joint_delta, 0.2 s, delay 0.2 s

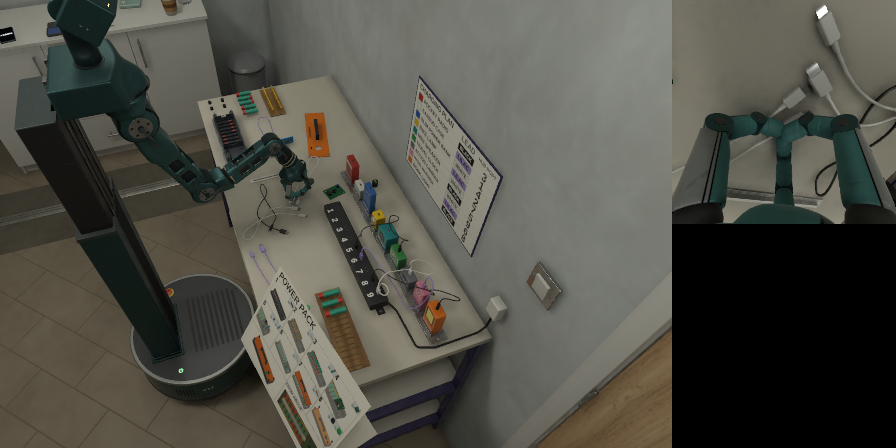R joints -12 14 96 -17 -79 -167, 495 38 -2, -9 -14 -99, -99 10 8, 0, tips 0 -9 135, 5 3 130, -9 5 135. Torso joints 698. Base. Camera 221 -1145 1298, 22 60 -77, 94 -34 1

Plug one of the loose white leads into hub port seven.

R502500504501491496503t500498502i501501507m499501502 B500500500
